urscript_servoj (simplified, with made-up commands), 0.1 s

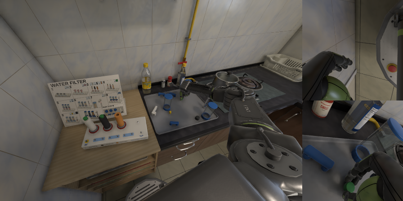R joints 67 58 -90 64 47 -54 80, 556 -539 846, -1 -1 -100, 62 -79 0, 16, tips 15 28 125, 24 57 126, 6 60 126, -10 40 66, -21 39 59. L joints 23 28 -122 58 59 -36 102, 28 256 487, -76 -24 -61, -39 -59 71, 96, tips 15 12 123, 21 -106 124, 4 -106 125, -13 -107 122, -28 -104 102. Torso joints 473. Base. Head -25 45. Camera 96 -36 1444, 64 -30 -71, -42 -91 0
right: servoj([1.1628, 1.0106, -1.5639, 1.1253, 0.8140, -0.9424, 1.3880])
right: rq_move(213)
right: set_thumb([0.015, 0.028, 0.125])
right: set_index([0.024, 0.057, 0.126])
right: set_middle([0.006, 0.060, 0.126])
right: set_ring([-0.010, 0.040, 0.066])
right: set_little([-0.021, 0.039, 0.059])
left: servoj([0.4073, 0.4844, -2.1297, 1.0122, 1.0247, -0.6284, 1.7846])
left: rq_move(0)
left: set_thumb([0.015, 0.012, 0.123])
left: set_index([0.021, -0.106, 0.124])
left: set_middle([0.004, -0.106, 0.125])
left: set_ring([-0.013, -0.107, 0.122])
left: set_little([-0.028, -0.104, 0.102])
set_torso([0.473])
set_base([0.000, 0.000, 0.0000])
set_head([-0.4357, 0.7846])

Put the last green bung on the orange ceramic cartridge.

right: rq_move(254)
right: set_thumb([0.016, 0.043, 0.120])
right: set_index([0.023, 0.052, 0.123])
right: set_middle([0.006, 0.056, 0.123])
right: set_ring([-0.010, 0.040, 0.063])
right: set_little([-0.020, 0.039, 0.056])
set_base([0.000, 0.000, -0.0003])
set_head([-0.4338, 0.7847])
